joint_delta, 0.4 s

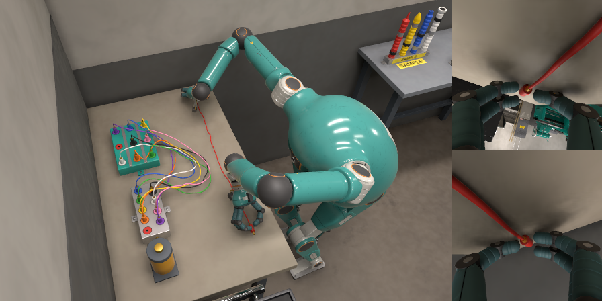R joints 134 108 -116 123 60 -103 63, 403 -558 8, -4 -73 -68, 94 -27 23, 19, tips 0 -18 129, 12 18 131, -12 18 131. L joints 148 40 -115 115 -70 100 -67, 408 179 8, -2 72 -69, -94 -26 -24, 19, tips 0 18 129, 12 -19 131, -12 -18 130. Torso joints 295. Base. Camera 708 741 1162, -22 -61 -76, -94 33 0

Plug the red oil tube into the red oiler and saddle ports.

R500503501500499501498491t500503501i500495500m500495500 L500501499501498499502491t500496501i500505500m500504501 B500500500
